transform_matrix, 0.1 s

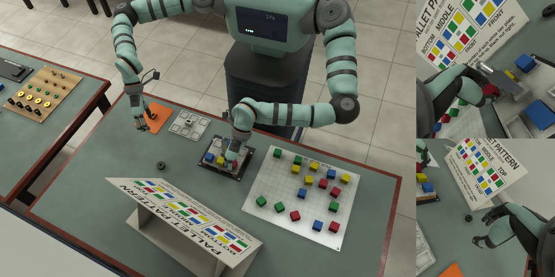R 561 -250 149, -5 14 -99, 94 34 0, 38, tips 13 14 104, 18 65 105, 3 64 105. L 555 66 56, 0 0 -100, -100 1 0, 20, tips 13 -23 104, 17 -55 105, 4 -56 105. Base. Camera 1024 313 1008, -46 -32 -83, -43 89 -11
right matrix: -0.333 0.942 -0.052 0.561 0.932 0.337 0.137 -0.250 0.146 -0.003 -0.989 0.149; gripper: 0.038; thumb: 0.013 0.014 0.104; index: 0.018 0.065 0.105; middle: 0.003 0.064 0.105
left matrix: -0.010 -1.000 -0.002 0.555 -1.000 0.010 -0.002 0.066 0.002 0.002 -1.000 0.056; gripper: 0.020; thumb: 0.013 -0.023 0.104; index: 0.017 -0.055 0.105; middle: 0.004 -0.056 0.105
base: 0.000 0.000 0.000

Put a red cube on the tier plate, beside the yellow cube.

right matrix: -0.333 0.942 -0.052 0.561 0.932 0.337 0.136 -0.250 0.146 -0.003 -0.989 0.148; middle: 0.003 0.065 0.105
left matrix: 0.025 -1.000 0.011 0.555 -1.000 -0.025 0.008 0.066 -0.007 -0.012 -1.000 0.053; gripper: 0.005; thumb: 0.014 -0.040 0.098; index: 0.017 -0.044 0.102; middle: 0.004 -0.050 0.103
